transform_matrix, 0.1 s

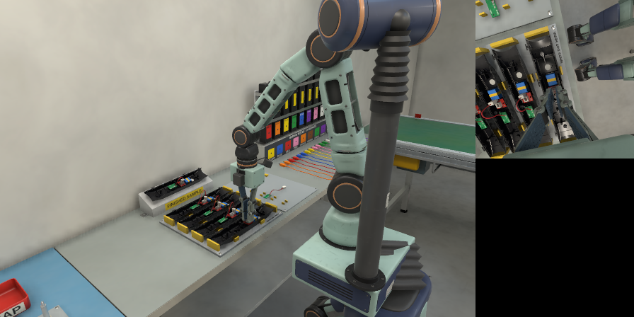R 349 49 848, 1 0 -100, -100 0 -1, 8. Base. Camera -306 800 1448, 63 -68 -37, -74 -67 -3
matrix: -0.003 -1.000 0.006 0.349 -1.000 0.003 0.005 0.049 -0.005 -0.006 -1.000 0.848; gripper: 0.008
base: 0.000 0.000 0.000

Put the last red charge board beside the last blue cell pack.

matrix: -0.003 -1.000 0.007 0.349 -1.000 0.003 0.005 0.049 -0.005 -0.007 -1.000 0.845; gripper: 0.000
